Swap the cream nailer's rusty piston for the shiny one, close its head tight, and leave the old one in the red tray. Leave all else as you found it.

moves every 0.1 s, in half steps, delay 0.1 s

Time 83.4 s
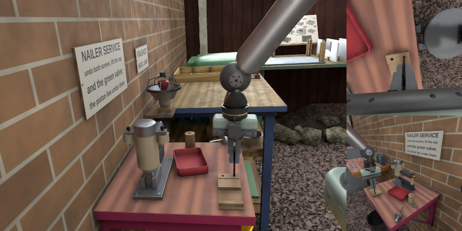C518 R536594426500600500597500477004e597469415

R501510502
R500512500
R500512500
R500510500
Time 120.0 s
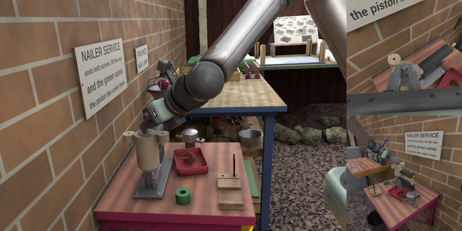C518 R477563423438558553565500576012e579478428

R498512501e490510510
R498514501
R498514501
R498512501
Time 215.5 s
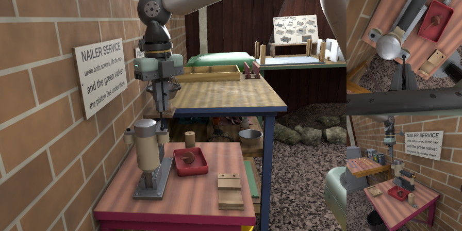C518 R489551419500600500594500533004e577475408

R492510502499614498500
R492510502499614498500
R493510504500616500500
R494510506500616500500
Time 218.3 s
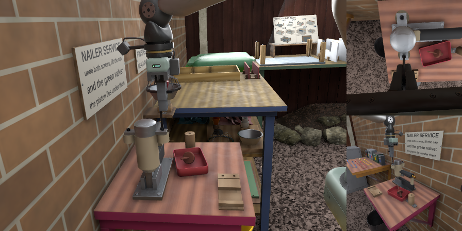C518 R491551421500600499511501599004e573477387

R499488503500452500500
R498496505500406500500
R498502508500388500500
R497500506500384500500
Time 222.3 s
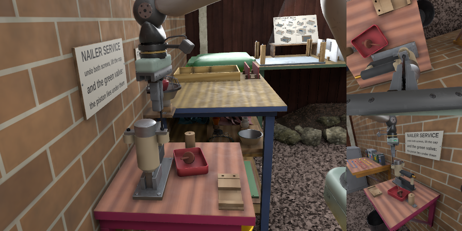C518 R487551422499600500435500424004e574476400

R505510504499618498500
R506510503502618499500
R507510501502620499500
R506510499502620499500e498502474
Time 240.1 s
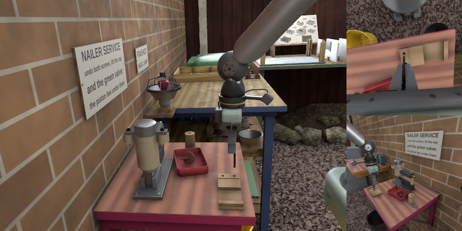C518 R535587427500600500476500403004e596468400

R500512500e486504491
R500510500
R500510500
R501512502
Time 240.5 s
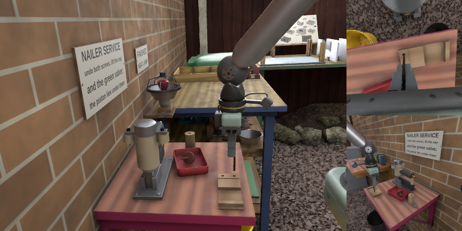C518 R535589427500600500476500403004e594468399

R500512500
R500510500
R500510500
R498510501
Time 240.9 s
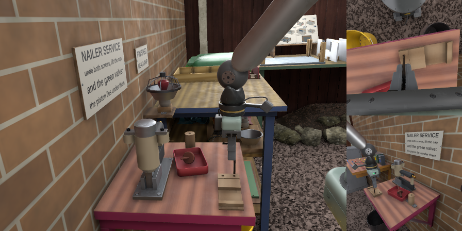C518 R535592427500600500476500403004e592469399

R497510499
R499512498
R502512499
R501512502
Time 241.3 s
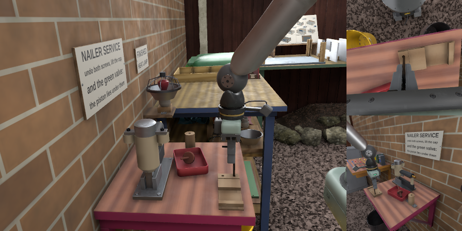C518 R535595427500600500476500403004e589470398

R500510500
R500510500
R500510500
R500512500
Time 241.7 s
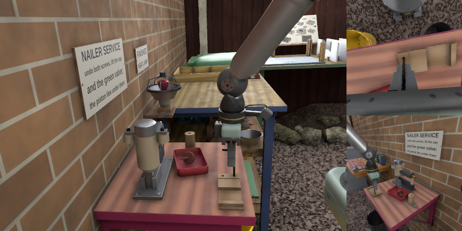C518 R535597427500600500476500403004e587470398

hold
R500500500
hold
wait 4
R500500500499500494500
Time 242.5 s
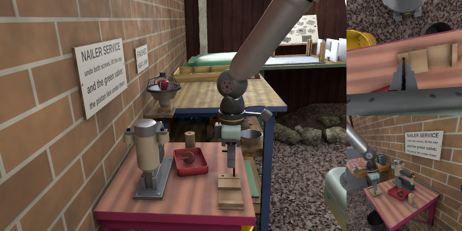C518 R535597427500600500476500403004e587470398

R498500501497500490500
R496500500497500490500
R496502500497500490500
hold
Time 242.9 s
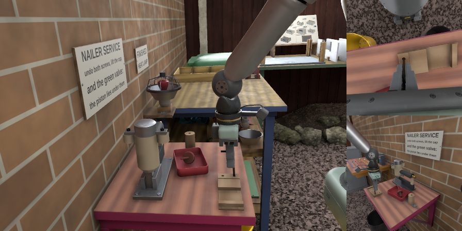C518 R534597427506600498476500403004e582472398

R500500500499500498531
hold
hold
hold
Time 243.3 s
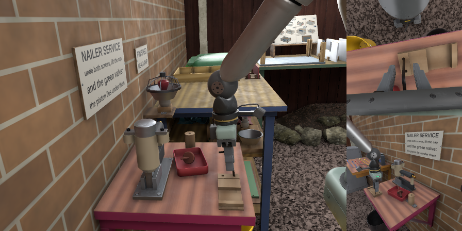C518 R534597428508600498476500403035e582472398

R500498500
R498486501
R496470502
R496446502502504499500
R495424503504508498500
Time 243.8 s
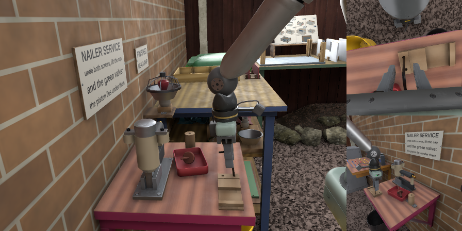C518 R534593428508600498476500403035e587470398

R493406504505516497500
R493394504506524494500
R494388506511530494500
R493390508514532493500
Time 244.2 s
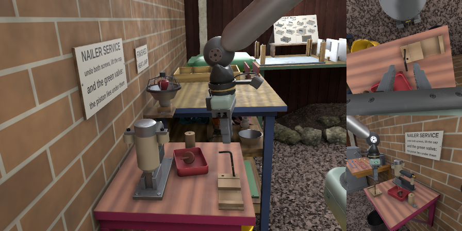C518 R532571429511599501462505408035e600467399

R495406507515532494500
R494426506514528497500
R496452502511522499500
R498482496509518500500
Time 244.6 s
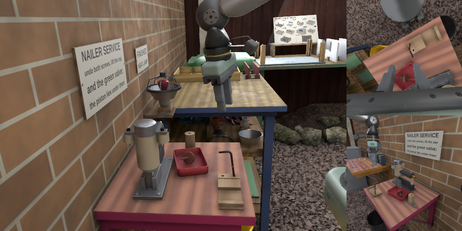C518 R531551430514599509443516420035e605466400

R501516493511520499500
R503544489516524501500
R503568485526536502500
R504582482535548506500
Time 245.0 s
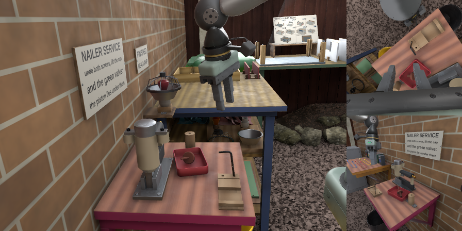C518 R531557428517597517429524433035e602467398

R503588480545558512500
R505588479554564517500
R504582482560564523500e428526432
R504572482561560529500e425536413
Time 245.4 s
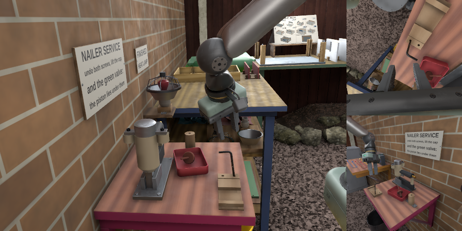C518 R532576424521588543407532482035e589470387

R504560482553548526500
R503552485538534521500
R503542489523520513500
R503528494510508506500
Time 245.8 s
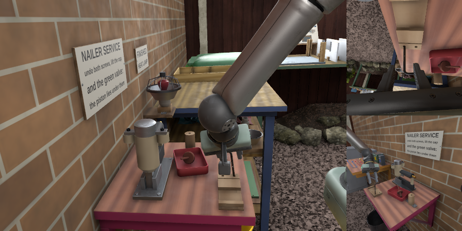C518 R533589420525572565403514521035e576479371

R501514497504502503500
hold
R500502500
hold
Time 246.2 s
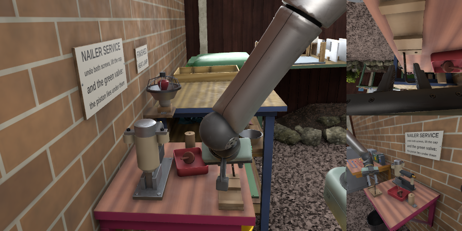C518 R533592420525571566404512524035e575481369

hold
R502508508499500498500
R505518518
R509526525499500498500
R511530528
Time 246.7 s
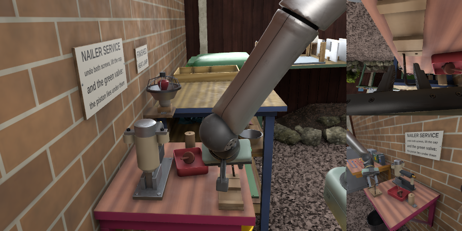C518 R534596423526571566404513524035e572482369

R509526525
R507518517
R505510509
hold
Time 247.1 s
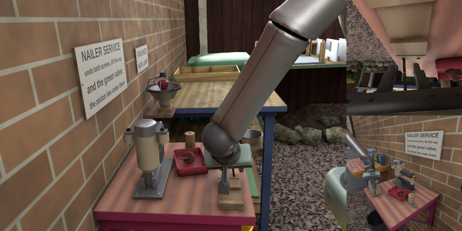C518 R536600427526571566404513524035e568484369

hold
R500500500500500500465
hold
hold
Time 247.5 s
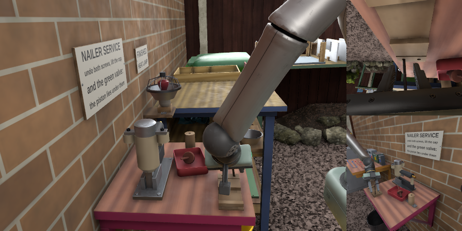C518 R536600427526571566404513524005e568484369

hold
hold
hold
R498484501
R497472499497500499500
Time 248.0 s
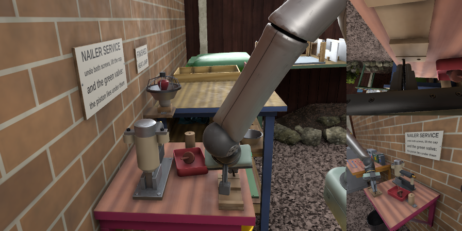C518 R536599427526571566404513524004e569484369

R494470492487500505500
R491476482474502511500
R489488467448506521500
R487498455427508529500
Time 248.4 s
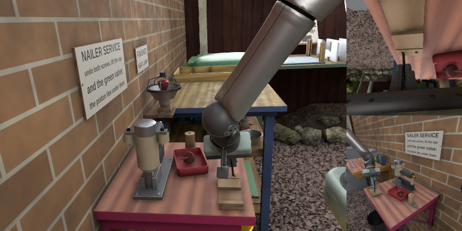C518 R534594422518589541403509523004e579475381

R485502451422508532500
R484504449424508531500
R481506451426508528500
R483512455428508527500
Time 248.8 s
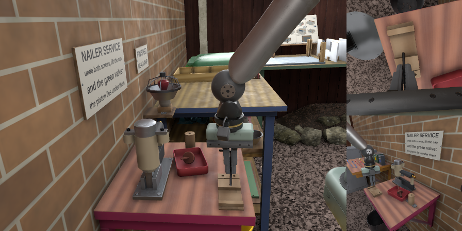C518 R530595411497599486404501526004e589470397

R484516457430510526500
R487520462431510523500
R489526470432508520500
R490526481444508518500
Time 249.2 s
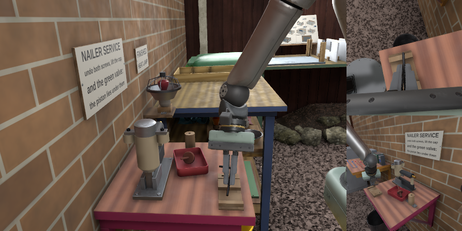C518 R528599404482582445405500532004e579474410

R494522492466506513500
R498516496485504506500
hold
hold
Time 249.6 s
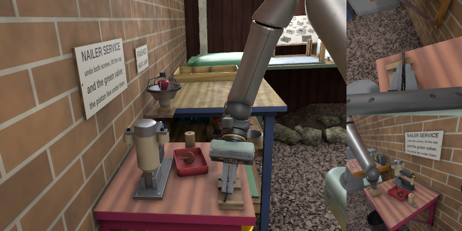C518 R527603403475570434406500535004e572479417

hold
hold
R503506501
R503512501499498498500
R500514500
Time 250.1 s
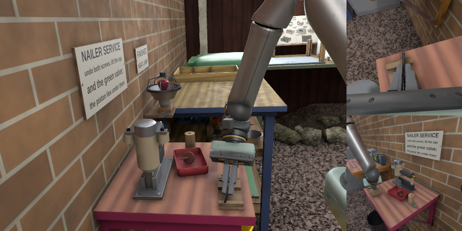C518 R527604403476570433406500535004e570480418

R500512500
hold
hold
hold
R500504500500500500526
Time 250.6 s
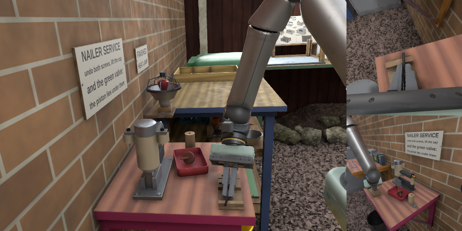C518 R527605403476570433406501534004e569481419

hold
hold
hold
R501494502
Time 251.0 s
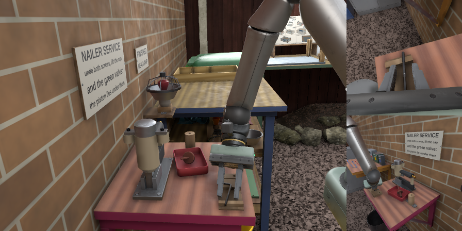C518 R527606403476571433406501534030e569481419

R504484507
R502472508500500500540
R496458505500500500540
R488444499500500500519
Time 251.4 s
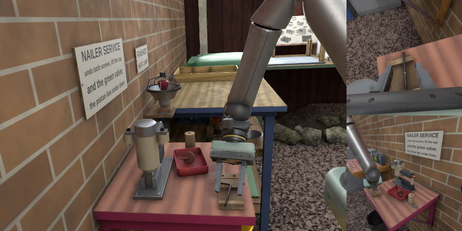C518 R527600404476571433406501534070e574478417

R482428496
R481426494
R486434494
R488450495
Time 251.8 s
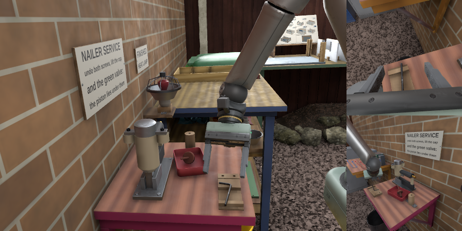C518 R524584403476571434406501535080e585472411

R492468498
R496484500
hold
hold
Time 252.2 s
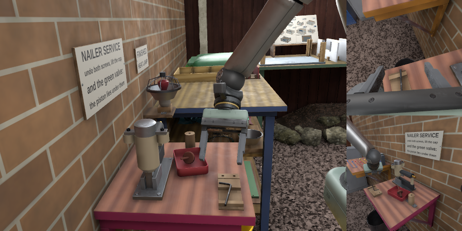C518 R523580403476571433406501535080e588471410

hold
R500500500
hold
hold
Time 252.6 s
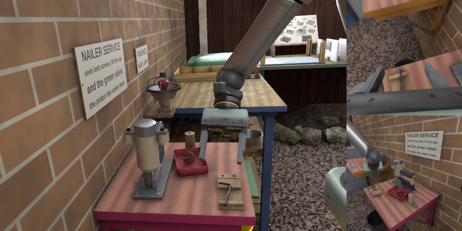C518 R523580403476571433406501535080e588471410

hold
hold
hold
hold
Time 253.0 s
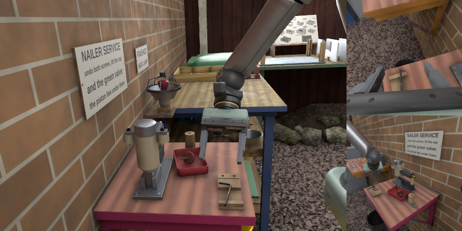C518 R523580403476571433406501535080e588471410

done
